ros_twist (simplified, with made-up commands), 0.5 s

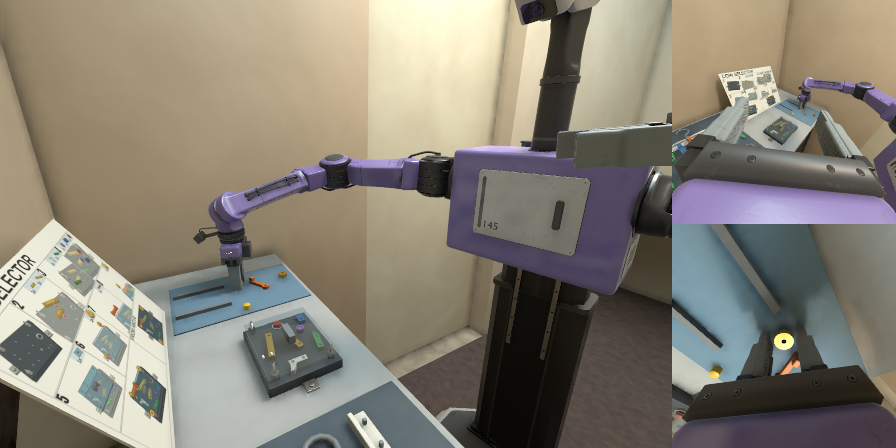R 527 -550 14, 0 0 -100, -55 -83 0, 35. L 446 145 402, 39 -92 -9, -92 -39 -3, 94. Base. Camera 822 230 429, -61 -73 -31, -76 65 -2

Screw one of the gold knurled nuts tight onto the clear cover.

right_twist: {linear: {x: 0.000, y: 0.005, z: 0.047}, angular: {x: 0.00, y: 0.01, z: 0.02}}
right_gripper: {position: 0.000}
left_twist: {linear: {x: 0.000, y: 0.000, z: 0.000}, angular: {x: 0.00, y: 0.00, z: 0.00}}
left_gripper: {position: 0.094}
cmd_vel: {linear: {x: 0.000, y: 0.000}, angular: {z: 0.000}}
